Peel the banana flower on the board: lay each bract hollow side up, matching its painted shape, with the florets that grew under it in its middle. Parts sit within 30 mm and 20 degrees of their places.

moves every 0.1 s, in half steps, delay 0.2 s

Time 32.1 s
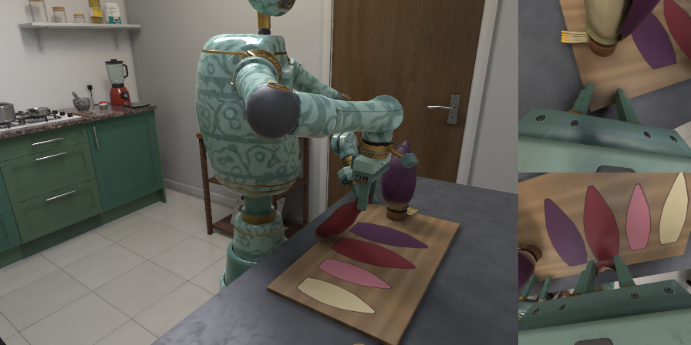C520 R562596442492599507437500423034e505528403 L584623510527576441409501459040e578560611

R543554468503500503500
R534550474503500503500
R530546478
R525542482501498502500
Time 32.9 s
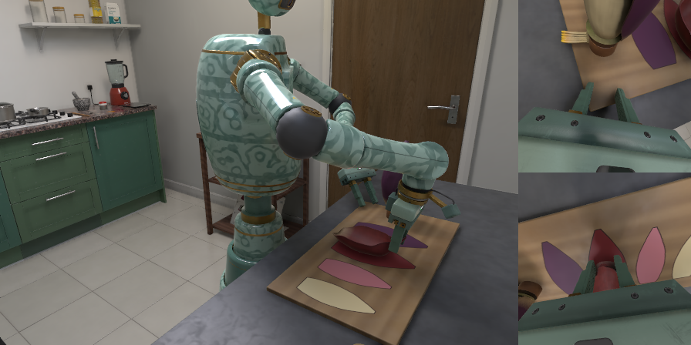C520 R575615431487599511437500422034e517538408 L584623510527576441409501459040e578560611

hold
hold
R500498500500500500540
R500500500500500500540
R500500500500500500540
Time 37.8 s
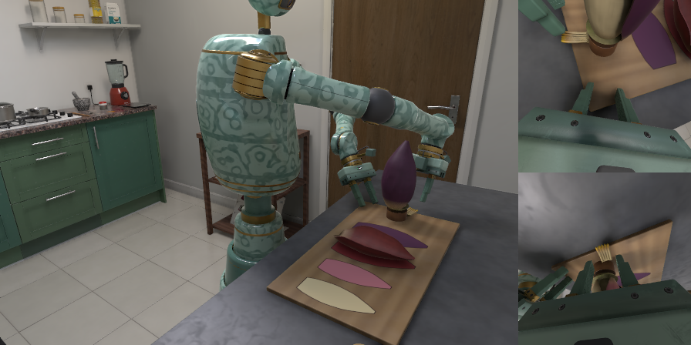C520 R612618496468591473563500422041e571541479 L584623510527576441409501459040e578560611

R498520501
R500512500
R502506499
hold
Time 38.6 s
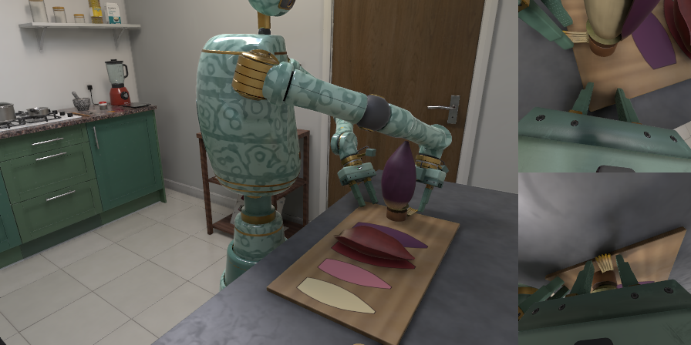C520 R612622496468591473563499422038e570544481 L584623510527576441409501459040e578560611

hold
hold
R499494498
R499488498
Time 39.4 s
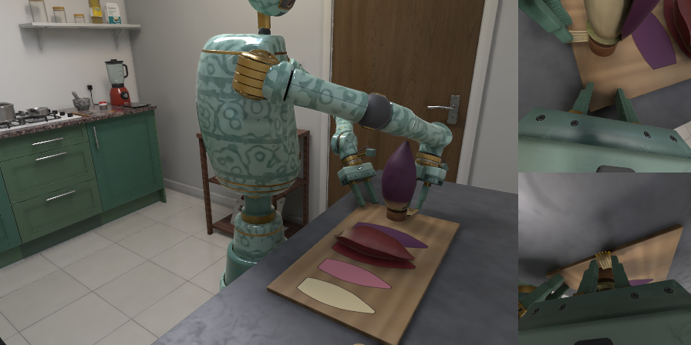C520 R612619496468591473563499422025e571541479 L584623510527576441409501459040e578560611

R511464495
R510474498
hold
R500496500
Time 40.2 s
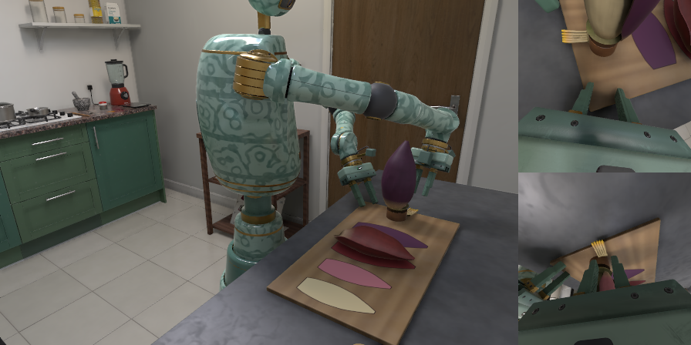C520 R615610495468591473563500422025e572536478 L584623510527576441409501459040e578560611

R489528500500496500500
R487534499500496500500
R487534501
R492532501500498500500e493526503
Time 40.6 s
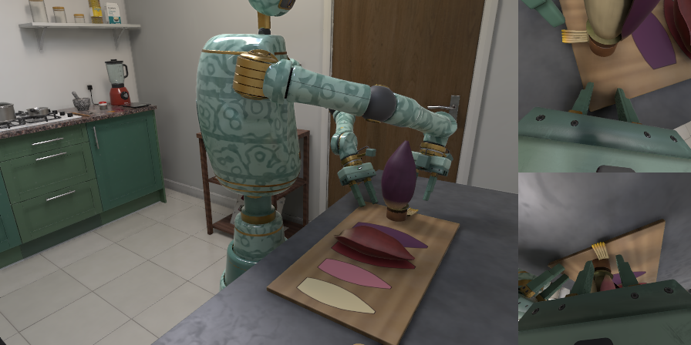C520 R613614495468591473565500424041e572539478 L584623510527576441409501459040e578560611

R496526502
R497522499
R502516499
R500512500
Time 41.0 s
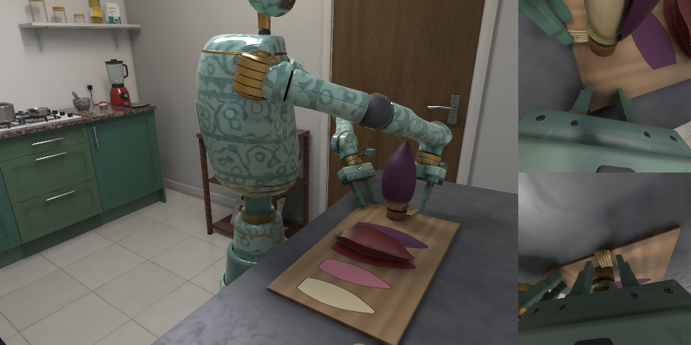C520 R612621495468591472565500424041e570544479 L584623510527576441409501459040e578560611

hold
hold
R502500499
R502500499500500500497
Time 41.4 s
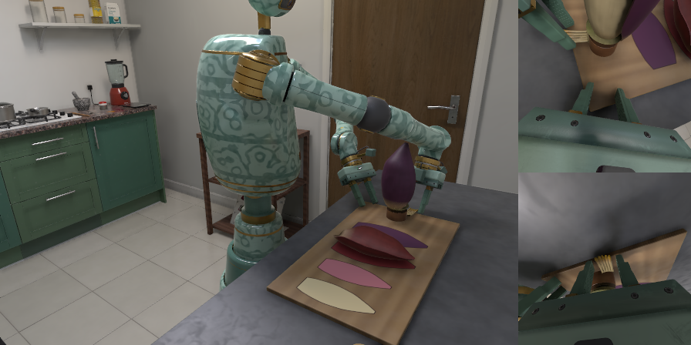C520 R611623495468591472565500424041e570545480 L584623510527576441409501459040e578560611

R500500500
R500500500500500500497
hold
R500500500500500500497
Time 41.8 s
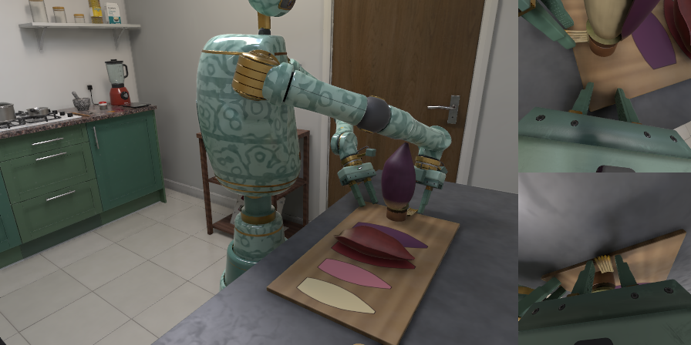C520 R612623495468591472565500424035e570545481 L584623510527576441409501459040e578560611

hold
R500500500500500500497
hold
R500500500500500500497
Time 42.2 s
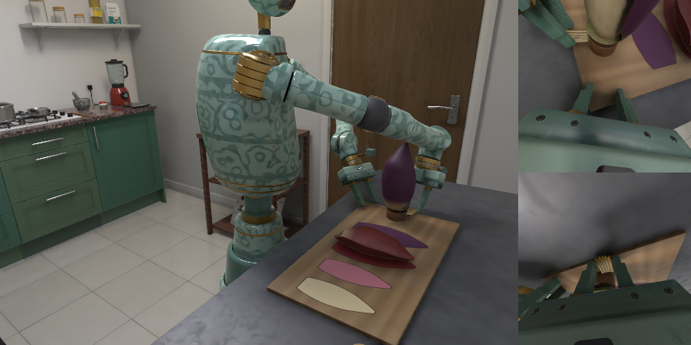C520 R612623495468591472565499424029e570545481 L584623510527576441409501459040e578560611

hold
R499498498500500500497
hold
R500496500
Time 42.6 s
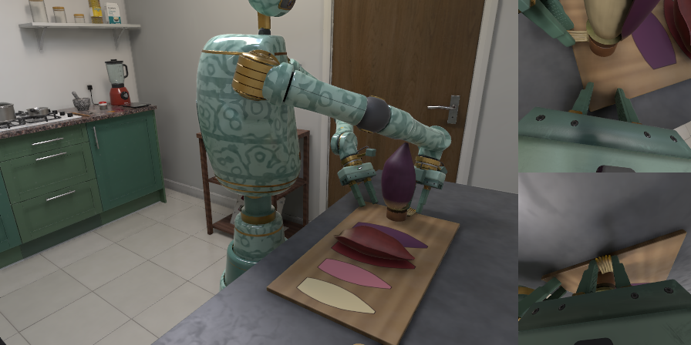C520 R612623495468591472565499424026e570545480 L584623510527576441409501459040e578560611

R500490500
R504478498
R510464498
R512460497
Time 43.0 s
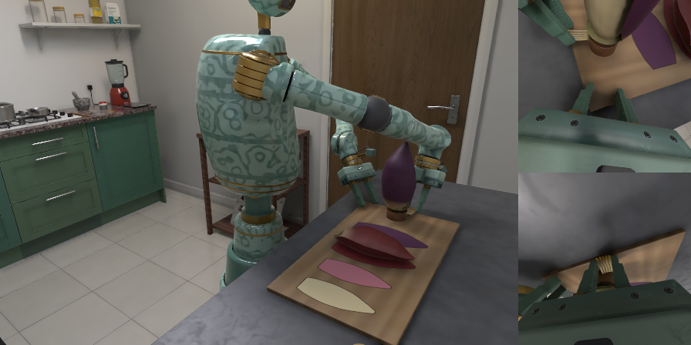C520 R612622495469591472565499424025e571543479 L584623510527576441409501459040e578560611

R512466497
R508476499
R504490498
hold
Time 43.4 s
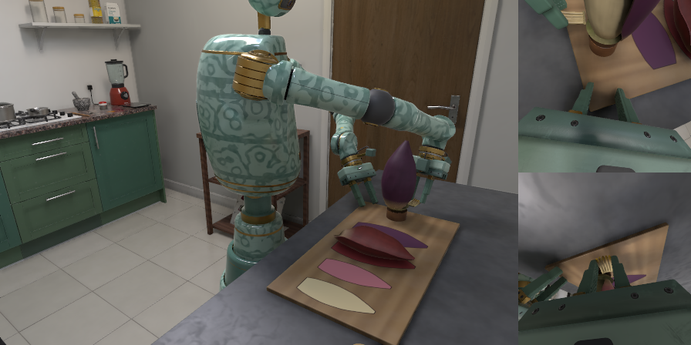C520 R614614495469591472565499424025e572539478 L584623510527576441409501459040e578560611

hold
hold
R504496498502504499500
R509490496502512499500
R515484494501522497500
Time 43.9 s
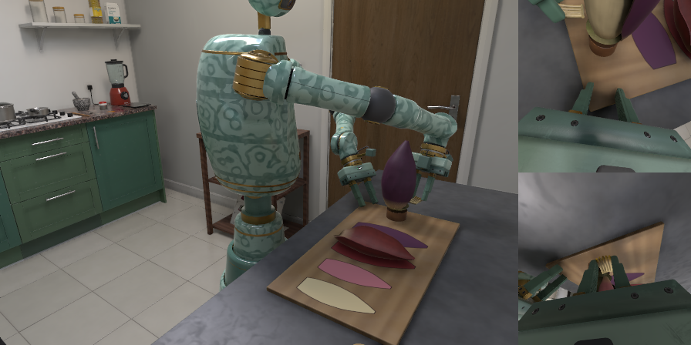C520 R614613495468591472565500424025e572539478 L584623510527576441409501459040e578560611

R518478492503528497500
R522476490503532497500
R524476489503534497500
R520476485502536495500
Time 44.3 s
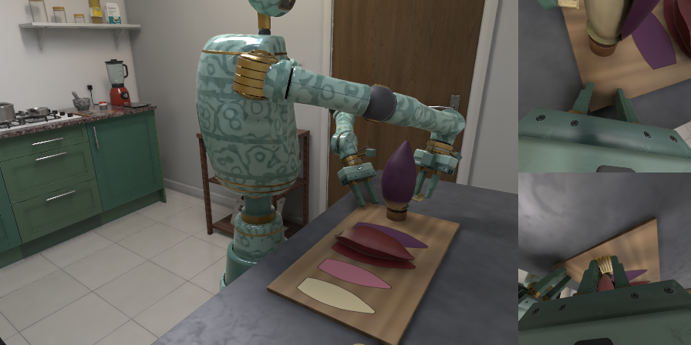C520 R618609493466592480551500414025e572537480 L584623510527576441409501459040e578560611

R515478476500536496500
R511482467500536496500
R508482464502536495500
R504482459502534495500
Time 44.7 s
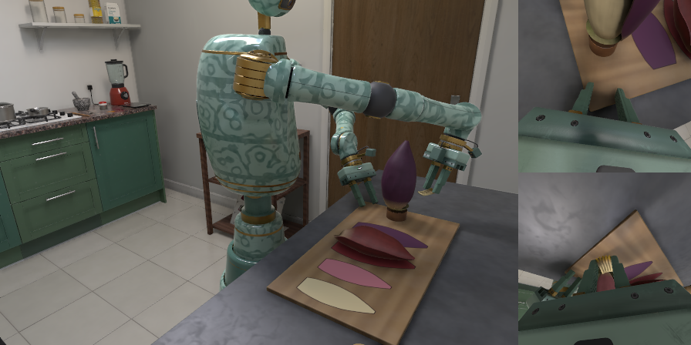C520 R622604489465593490526500403025e573535478 L584623510527576441409501459040e578560611

R500484456500534496500
R498484455500536496500
R494486452500536496500
R481488447500536496500
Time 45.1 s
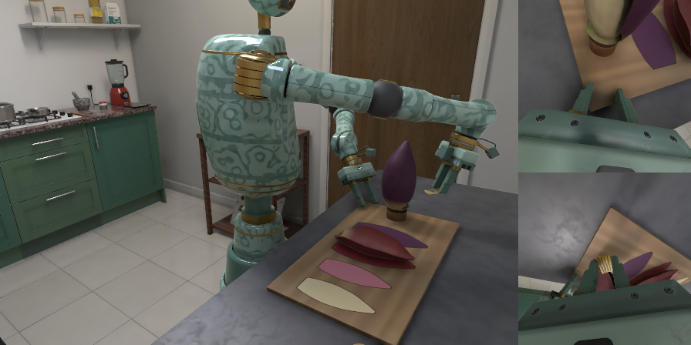C520 R623601480467595500499500400025e571533463 L584623510527576441409501459040e578560611

R463490442500536496500
R449492435499536498500e441512393
R443492431499536498500
R441494430499536498500
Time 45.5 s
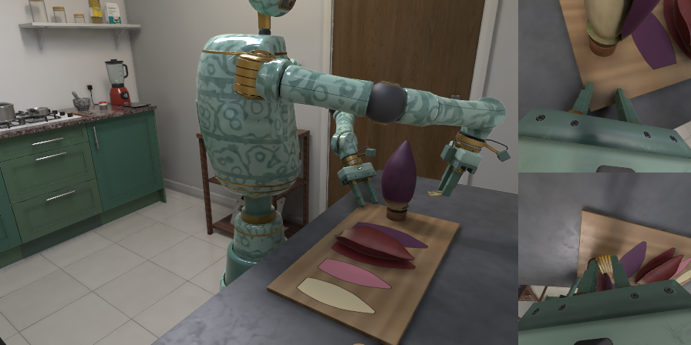C520 R617598468472596508472500404025e563534442 L584623510527576441409501459040e578560611

R436494434500534500500
R428498442500528500500
R421500454500522500500
R409504468500516500500
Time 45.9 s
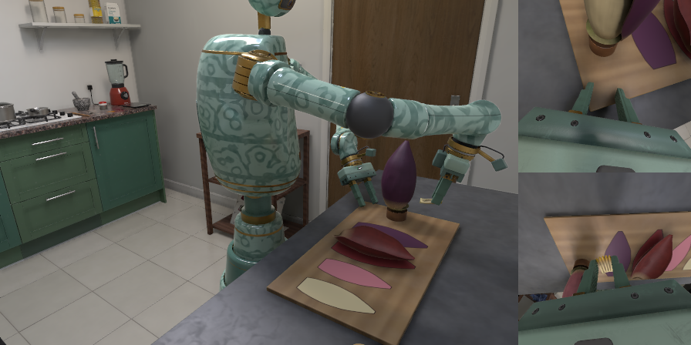C520 R604597453477596514448500415025e546535422 L584623510527576441409501459040e578560611

R403508479500510500500
R401512485500506500500
R401516485500504500500
R412520484500504500500
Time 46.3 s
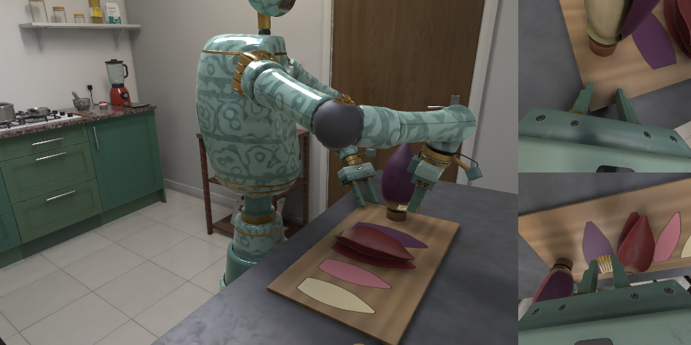C520 R584598446480597516439500421025e527535410 L584623510527576441409501459040e578560611

R425526485
R447522489
R468516492
R487508495
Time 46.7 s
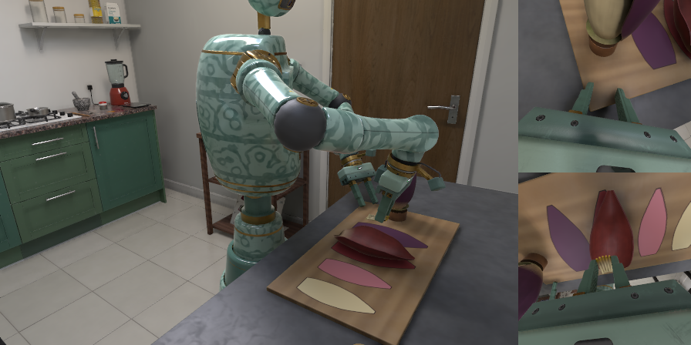C520 R566603443481597516437500423025e512533405 L584623510527576441409501459040e578560611

hold
R500500500
hold
R500502500500502500500
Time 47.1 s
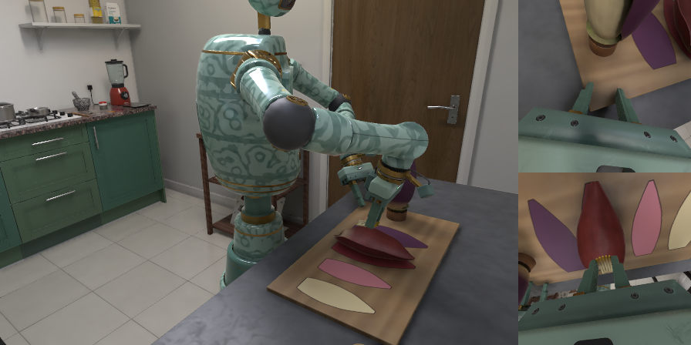C520 R563604442481597516437500422025e511533405 L584623510527576441409501459040e578560611

R501512502499504498500
R503524501495506493500
R504536500491508491500
R504544500491510489500
R503542501493508490500
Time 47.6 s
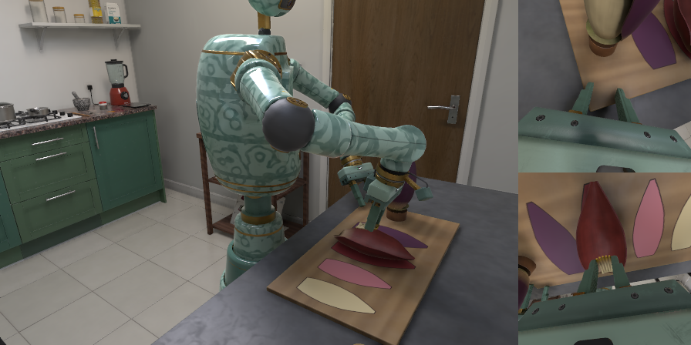C520 R563608442484598514434500425025e510534405 L584623510527576441409501459040e578560611

R500534500495506493500
R500528500
R500524500
R500520500
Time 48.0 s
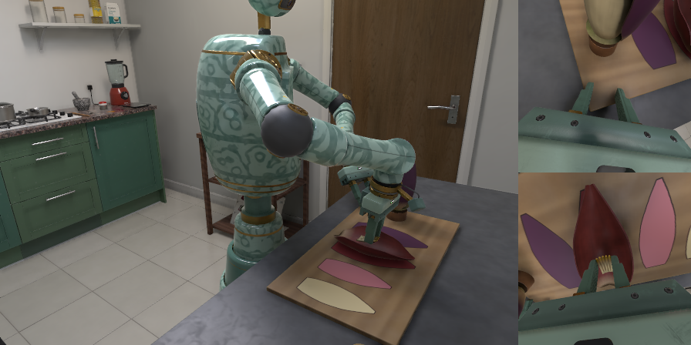C520 R564616442490599510430500428025e510537406 L584623510527576441409501459040e578560611

R502514499
hold
hold
R500500500
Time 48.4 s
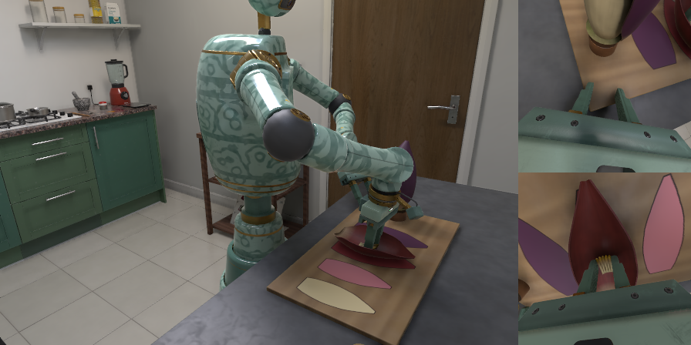C520 R564620442490599510430500428025e511538406 L584623510527576441409501459040e578560611

hold
R500500500500500500509
hold
hold
hold
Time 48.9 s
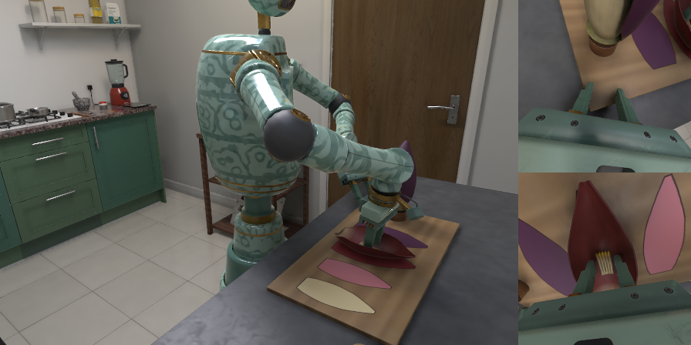C520 R564620442490599510430500428034e511538406 L584623510527576441409501459040e578560611

R500498500
R502486499499500498500
R505472496497500497500
R510452493496502495500
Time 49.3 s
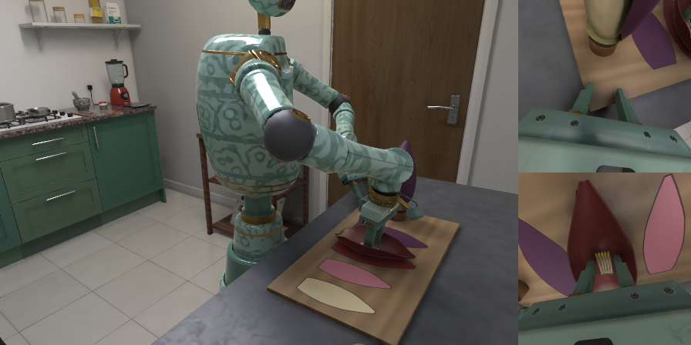C520 R564619442491599509430500428034e510538406 L584623510527576441409501459040e578560611

R512436492493506494540
R515430500493514494540
R519434509494522496535
R520440515497530497500
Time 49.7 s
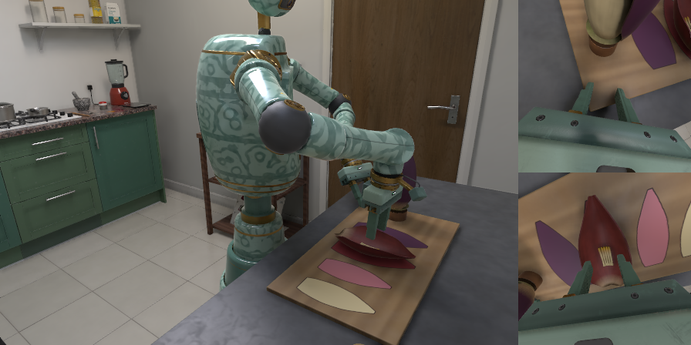C520 R566606441496600505426500432074e509533405 L584623510527576441409501459040e578560611

R522444519497534499500
R522444521497536499500
R520444522497538499500
R520444522497538499500
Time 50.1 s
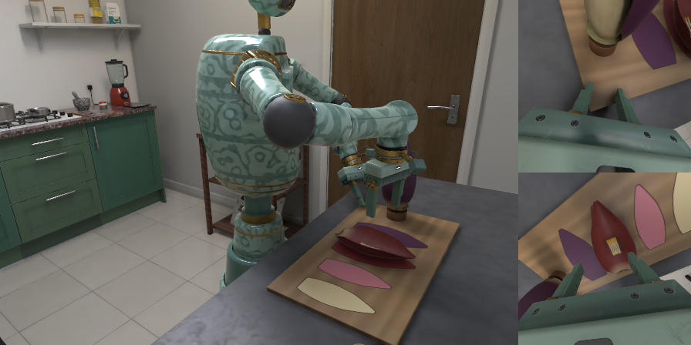C520 R571593445499600503412500452081e512531405 L584623510527576441409501459040e578560611

R520444522497536499500
R523444523496536500500
R520446522496538500500
R521446523497538499500
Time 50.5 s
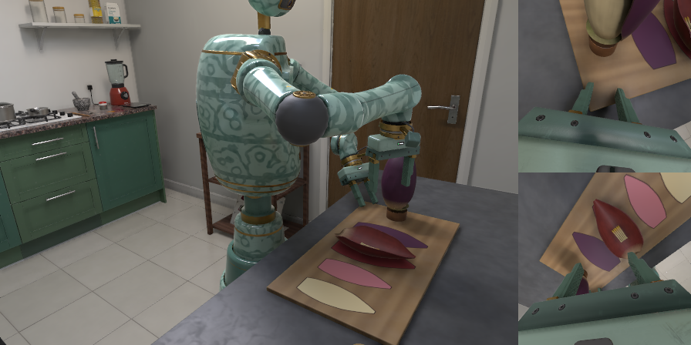C520 R576581450500600501402500479081e519531406 L584623510527576441409501459040e578560611

R521448528497536499500
R522454534496536502500
R522456539496538502500
R522458540496538502500
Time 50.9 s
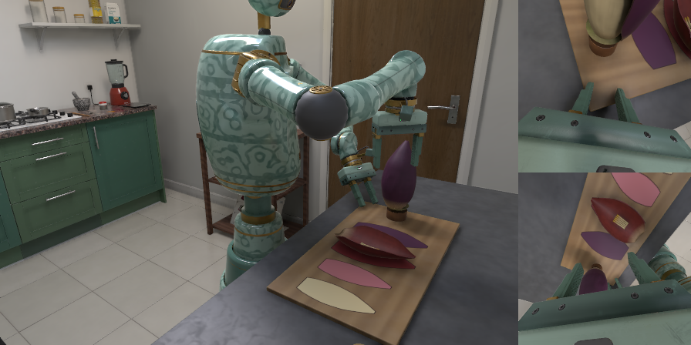C520 R580570457501600498400501508081e529529410 L584623510527576441409501459040e578560611

R522458540496536502500e553472525
R523462542496536502500e552462527
R522468545496536502500e551464532
R524478549498536501500e548474534
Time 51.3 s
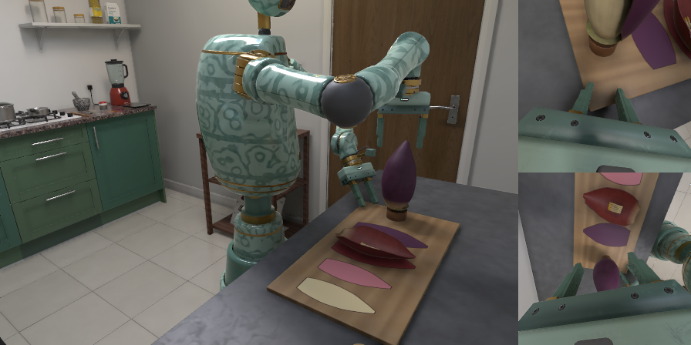C520 R585561466499600495407500536081e540523416 L584623510527576441409501459040e578560611

R525488552498538501500e547482538
R526496554498536501500e546492541
R525500550498532501500
R519500538498524501500
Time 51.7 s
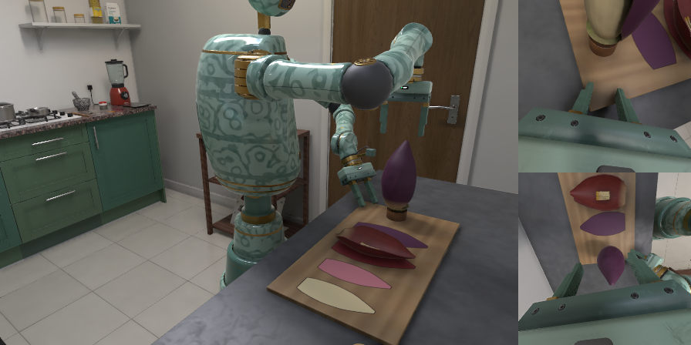C520 R590557477496600494420500560081e551519425 L584623510527576441409501459040e578560611

R511500526498516501500
R505500511500508500500
hold
hold
